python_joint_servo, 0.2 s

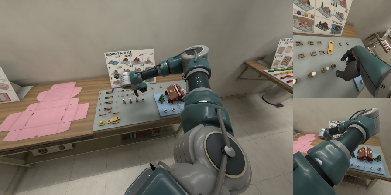R joints 98 60 -118 107 57 -93 130, 504 -357 115, 0 -3 -100, 20 -98 3, 21, tips 15 22 125, 15 72 126, 7 44 74, -10 40 66, -21 39 59. Torso joints 710. Base. Head -43 49. Camera 111 -58 628, 48 -45 -75, -68 -73 0
arm.servo_j([1.714, 1.039, -2.067, 1.859, 0.998, -1.622, 2.271])
arm.gripper.move(0.021)
arm.move_thumb(0.015, 0.022, 0.125)
arm.move_index(0.015, 0.072, 0.126)
arm.move_middle(0.007, 0.044, 0.074)
arm.move_ring(-0.010, 0.040, 0.066)
arm.move_little(-0.021, 0.039, 0.059)
torso.move(0.710)
base.move(0.000, 0.000, 0.000)
head.move(-0.750, 0.849)

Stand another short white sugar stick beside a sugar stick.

arm.servo_j([1.646, 0.957, -2.057, 1.781, 0.982, -1.584, 2.299])
arm.gripper.move(0.022)
arm.move_middle(0.006, 0.044, 0.074)
arm.move_little(-0.022, 0.039, 0.059)
torso.move(0.713)
head.move(-0.748, 0.849)
